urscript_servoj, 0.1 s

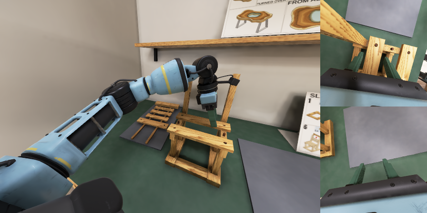R joints 104 57 -50 139 -108 96 57, 456 -214 150, 55 16 -82, 27 -96 -1, 52. L joints 132 32 -79 75 -76 90 -27, 617 153 198, 11 -33 -94, -96 -29 -1, 59. Torso joints 343. Base. Head 43 26. Camera 203 63 434, 66 61 -44, 68 -73 0
servoj([1.8156, 0.9998, -0.8737, 2.4284, -1.8844, 1.6737, 1.0002]) # right
rq_move(135) # right
servoj([2.3069, 0.5628, -1.3797, 1.3144, -1.3278, 1.5719, -0.4748]) # left
rq_move(118) # left
set_torso([0.343])
set_base([0.000, 0.000, 0.0000])
set_head([0.7514, 0.4552])

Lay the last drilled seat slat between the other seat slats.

servoj([1.8171, 0.9975, -0.8742, 2.4295, -1.8845, 1.6761, 1.0027]) # right
servoj([2.3440, 0.6187, -1.3640, 1.4009, -1.3006, 1.6270, -0.4165]) # left
set_head([0.7495, 0.4548])
